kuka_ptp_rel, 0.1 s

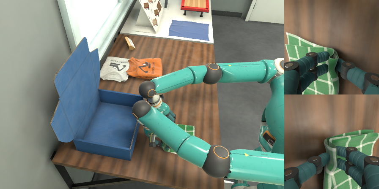R joints 125 17 -78 27 110 -111 -139, 567 6 26, -43 0 -90, -90 1 43, 5, tips 0 -11 144, 12 11 145, -12 11 146. L joints 123 39 -85 51 -64 107 39, 570 113 23, -44 0 -90, 90 -2 -44, 5, tips 0 11 144, 12 -11 145, -12 -11 145. Torso joints 316. Base. Camera 594 598 825, 11 -69 -72, -98 -17 1

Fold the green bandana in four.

R: PTP_REL {A1 -0.01, A2 0.21, A3 0.09, A4 0.56, A5 0.07, A6 0.05, A7 0.39}
R: GRIP(22.7)
L: PTP_REL {A1 0.00, A2 0.29, A3 0.07, A4 0.64, A5 0.09, A6 -0.09, A7 0.36}
L: GRIP(22.5)
L: SET_index({index_x 0.0, index_y -0.9, index_z 0.1})
L: SET_middle({middle_x 0.0, middle_y -0.9, middle_z 0.1})
